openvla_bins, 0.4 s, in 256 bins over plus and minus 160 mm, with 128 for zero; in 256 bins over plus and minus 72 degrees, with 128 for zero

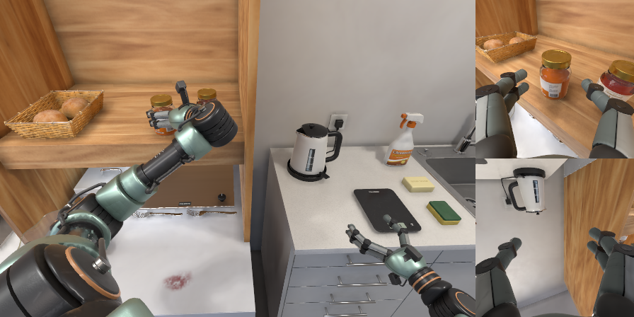R 360 182 691, -34 -55 76, -94 20 -28, 106, tips 0 -62 145, 12 60 146, -12 61 146. L -180 -125 688, -58 -25 78, 80 -35 48, 85, tips 0 52 145, 12 -50 147, -12 -50 147. Camera 763, 0 -81 -59

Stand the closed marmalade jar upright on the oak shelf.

128 128 128 128 128 128 214 128 128 128 128 128 128 128 128 128 151 140 97 141 122 136 172 128 128 128 128 128 128 128 128 128
